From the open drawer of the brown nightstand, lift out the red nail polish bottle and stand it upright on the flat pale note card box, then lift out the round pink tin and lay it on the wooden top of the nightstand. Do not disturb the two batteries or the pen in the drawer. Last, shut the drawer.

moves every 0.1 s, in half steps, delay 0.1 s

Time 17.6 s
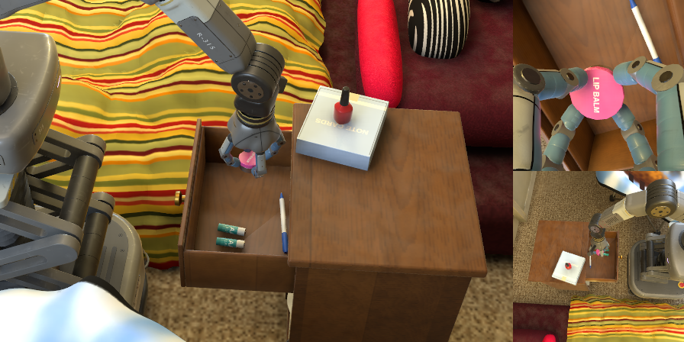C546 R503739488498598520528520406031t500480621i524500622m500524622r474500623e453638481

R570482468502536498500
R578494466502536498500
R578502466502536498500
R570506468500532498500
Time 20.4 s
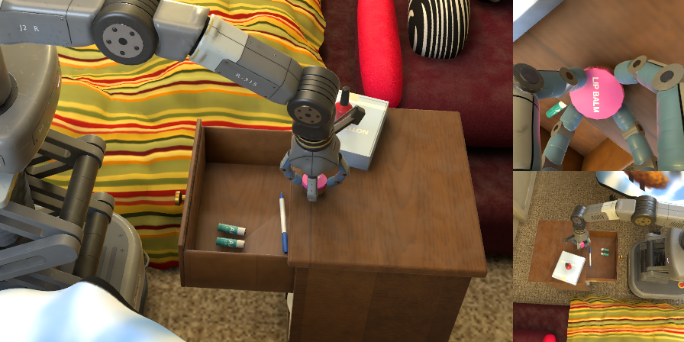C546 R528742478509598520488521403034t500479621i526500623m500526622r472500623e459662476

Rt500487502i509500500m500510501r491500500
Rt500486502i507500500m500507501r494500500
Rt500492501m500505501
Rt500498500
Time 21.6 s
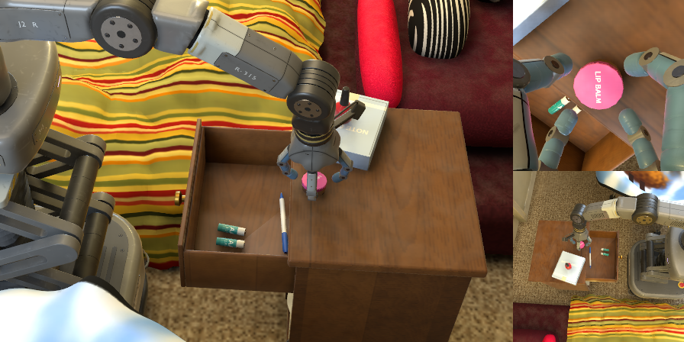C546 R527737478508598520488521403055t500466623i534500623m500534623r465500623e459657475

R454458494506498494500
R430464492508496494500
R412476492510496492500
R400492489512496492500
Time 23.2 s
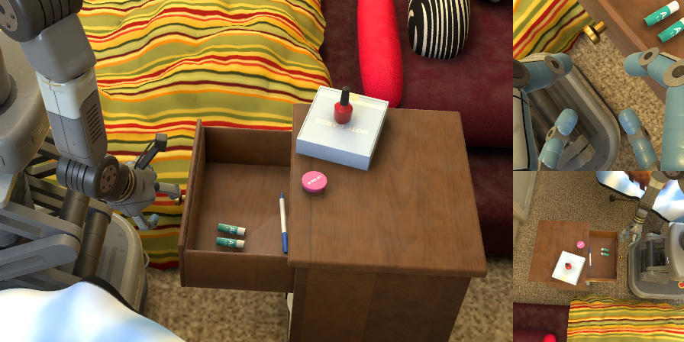C546 R460749471528580553510552415055t500466623i534500623m500534623r465500623e436632448

R486578498506496494500
R492564498502498496500
R498548500
R502532500500500500500
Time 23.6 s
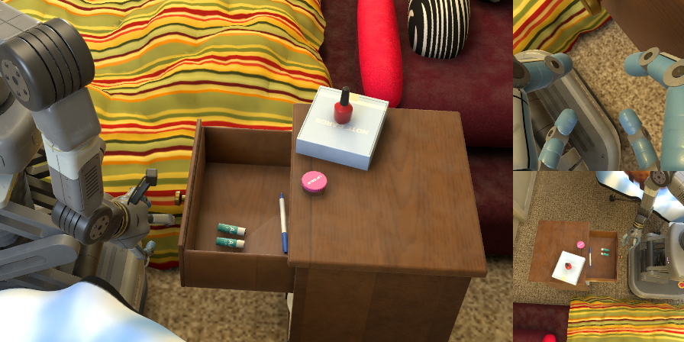C546 R458767471529576557515556418055t500466623i534500623m500534623r465500623e439654439

R502516500
hold
hold
R506498500
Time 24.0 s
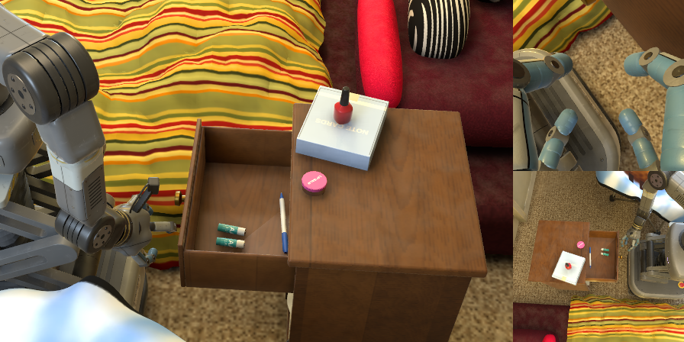C546 R458769471529577557514556418055t500466623i534500623m500534623r465500623e440656439

R514498500
R520498500500502500500
R524498500
R528498500500504500500
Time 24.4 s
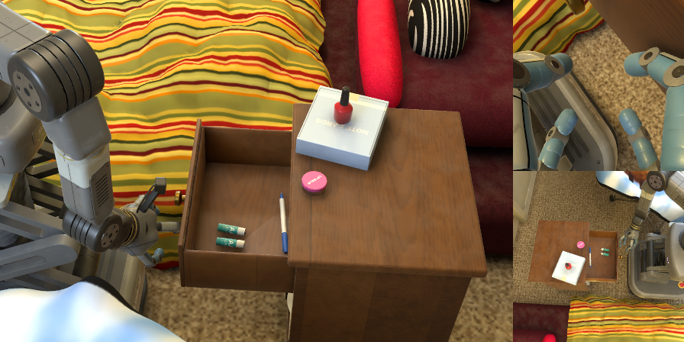C546 R461769471529577557514556418055t500466623i534500623m500534623r465500623e441656440

R536498498500506498500i502500501
R546498496500510500500
R556498496500516500500
R562496498500520500500i504500500
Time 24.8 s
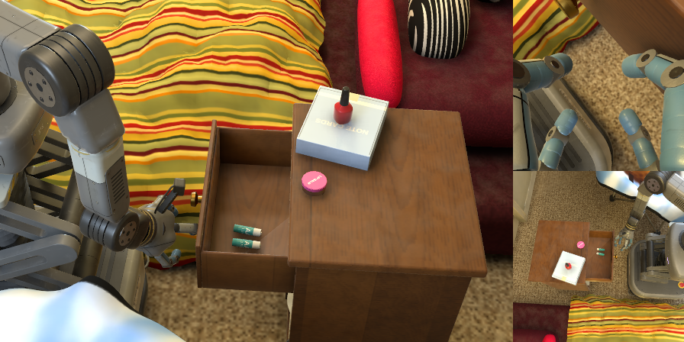C546 R470769470533577555509556417055t500466623i532500623m500534623r465500623e444657443

R568496498500522500500
R570498496500522498500i506500500
R570498496500522498500
R570496496500522500500i507500501
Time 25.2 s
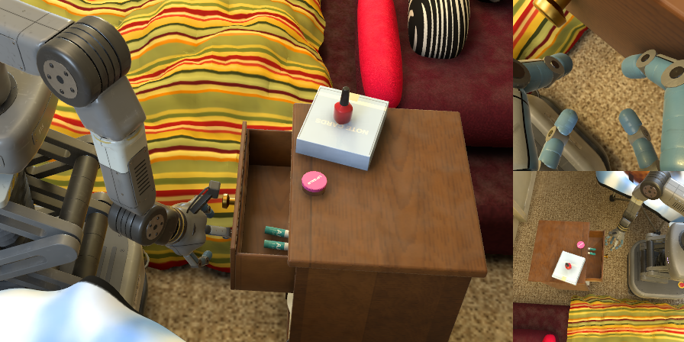C546 R487769470542577549494556417055t500466623i532500623m500534623r465500623e449658450

R568496496500520500500
R560498496500514498500i507500501
R550498498500508498500
R546496498
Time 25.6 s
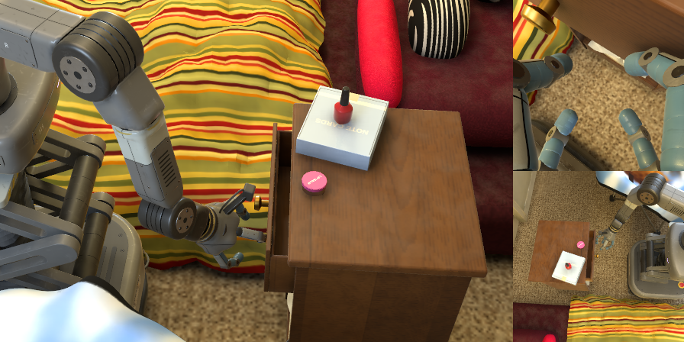C546 R499769469547577544486556418055t500466623i535500623m500534623r465500623e451660454

R542496498
R532496496
R520498498
R510498500
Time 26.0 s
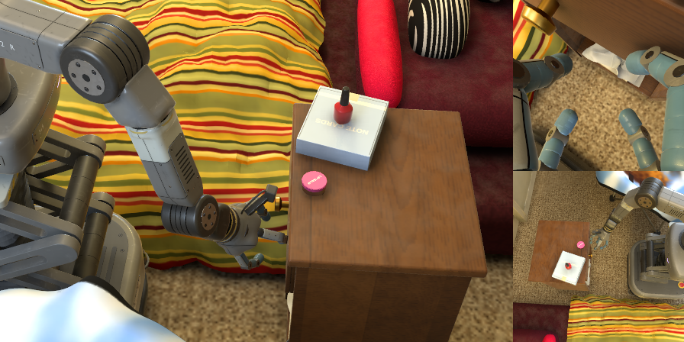C546 R507769469547577544485556418055t500466623i536500623m500534623r465500623e453663456

Ri503500500
hold
Ri502500500
Ri501500500
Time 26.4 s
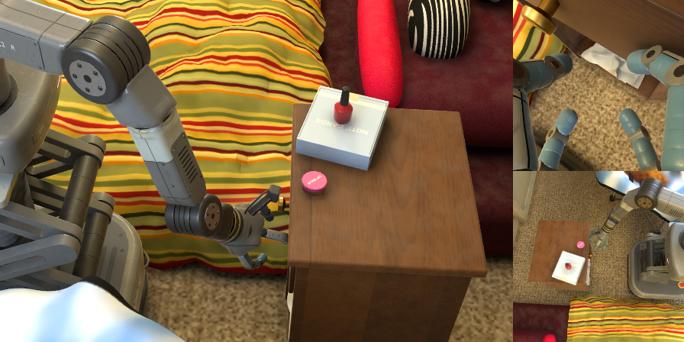C546 R508769469548577543485556418055t500466623i537500623m500534623r465500623e453663456

hold
R502498498
Ri501500500
R504498500i501500500
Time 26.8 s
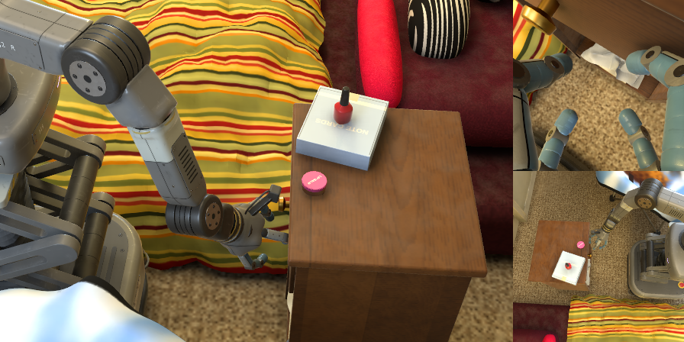C546 R508769469548576543485556418055t500466623i536500623m500534623r465500623e453663456

R504498500i501500500
R504498500i501500500
R504498500
R504498500i501500500
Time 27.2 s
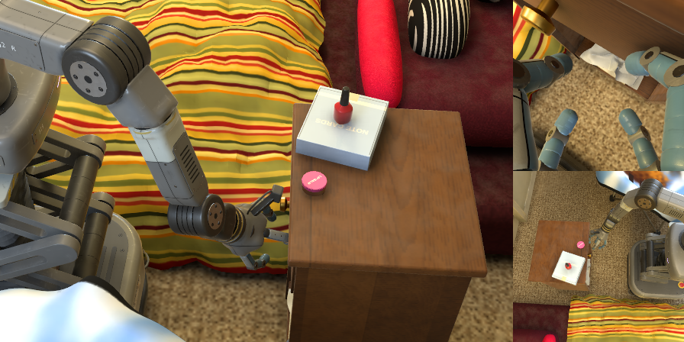C546 R509769469548576543485556418055t500466623i535500623m500534623r465500623e453664457

R504498500
R504498500
R504498500
R504498500i502500501
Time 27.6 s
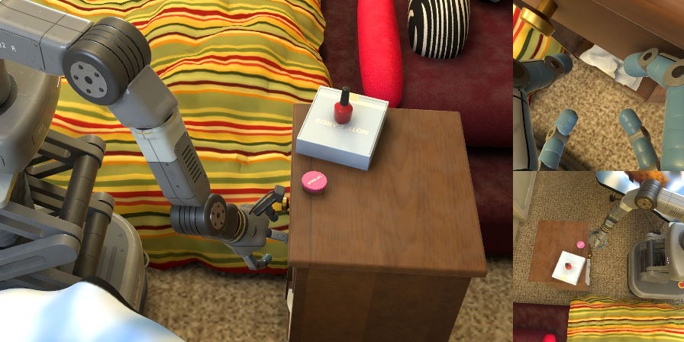C546 R510769468548576543485556418055t500466623i533500623m500534623r465500623e453664457

R498498500i503500501
Ri504500501
Ri504500501
hold
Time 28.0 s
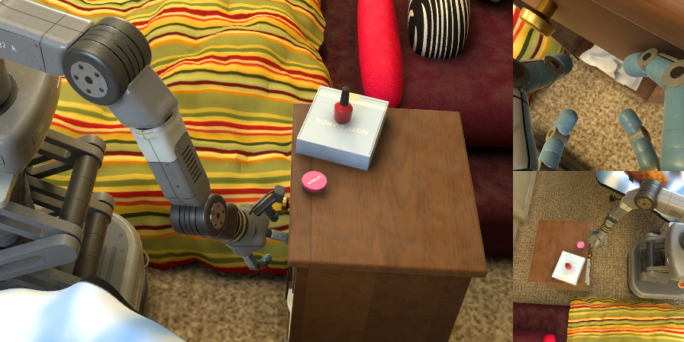C546 R510769468548576543485556418055t500466623i534500623m500534623r465500623e453664457

Ri504500500
R500498500
R498498502t500492500i512500500m500509500r492500500
R488496502t500485500i522500499m500515500r486500500
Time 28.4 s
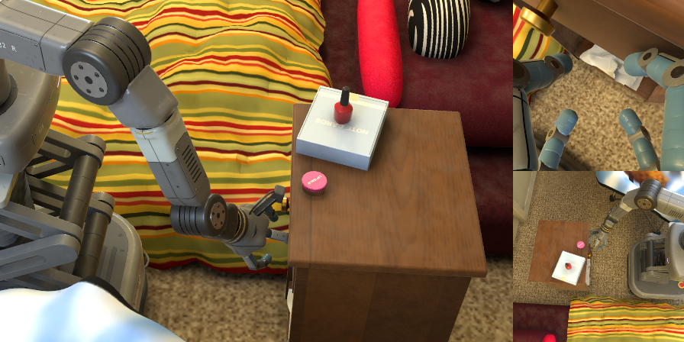C546 R510769469548577543485556418056t500465623i534500623m500535623r465500623e453664457

R476492502i524500499r487500500
R456488502i521500498
R440478502i508500499
R434460504i496500500
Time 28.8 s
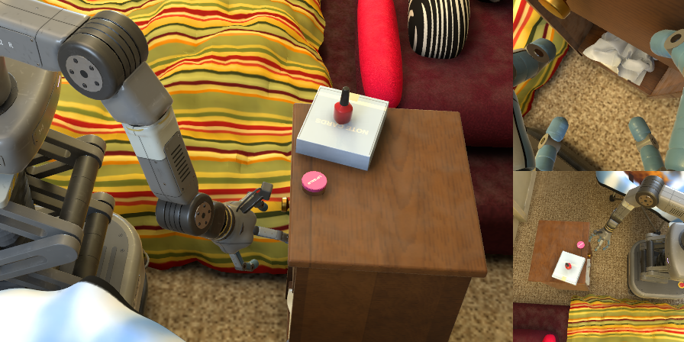C546 R503767469548577543485556418084t500451623i558500622m500548623r452500623e453661456

R440446504i492500501
R454438504i492500501
R468442502
R480458502
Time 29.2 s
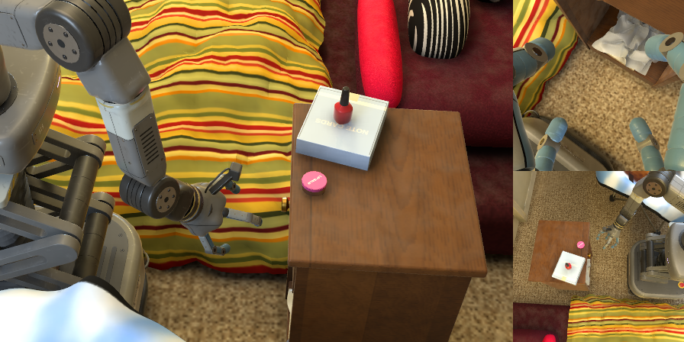C546 R491755469548576543485555418085t500451623i550500623m500549623r451500623e447645453

R488474500
R496488500
R498494500
hold
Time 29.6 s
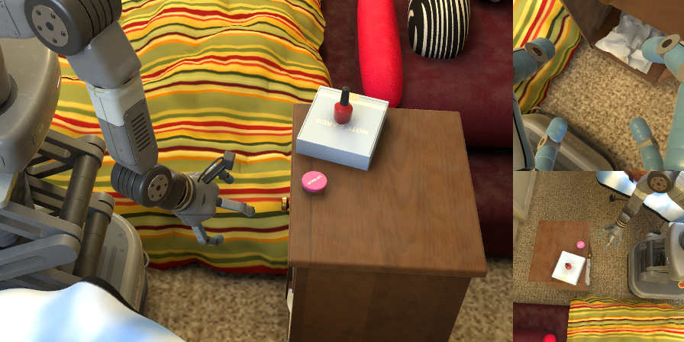C546 R490751470548577543485556418085t500451623i549500623m500549623r451500623e446642454

hold
hold
hold
hold
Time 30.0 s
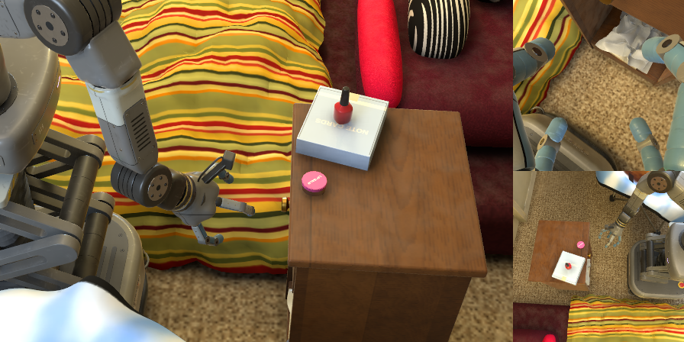C546 R490751470547577544485556418085t500451623i549500623m500549623r451500623e446641454

hold
hold
hold
hold
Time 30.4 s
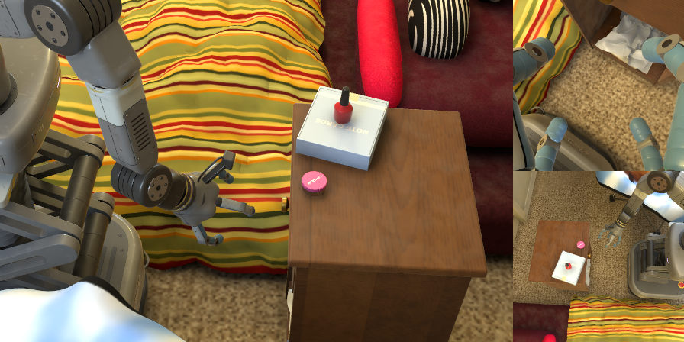C546 R490751470547577544485556418085t500451623i549500623m500549623r451500623e446641454

hold
hold
hold
hold
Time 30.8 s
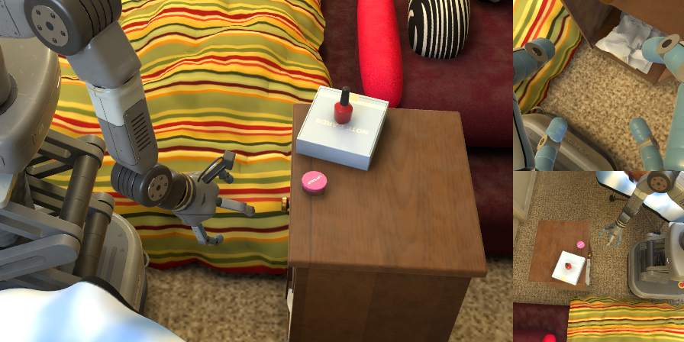C546 R490751470547577544485556418085t500451623i549500623m500549623r451500623e446641454

hold
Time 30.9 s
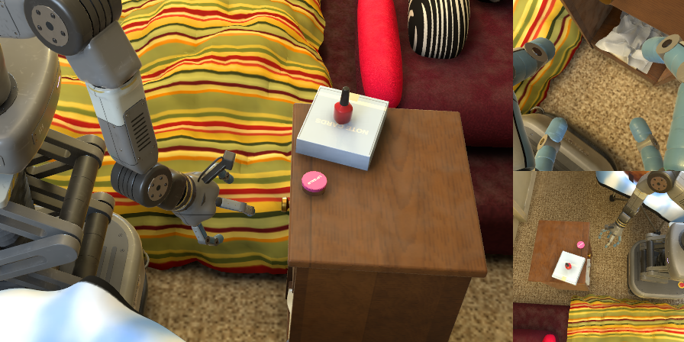C546 R490751470547577544485556418085t500451623i549500623m500549623r451500623e446641454

hold
hold
hold
hold
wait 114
done
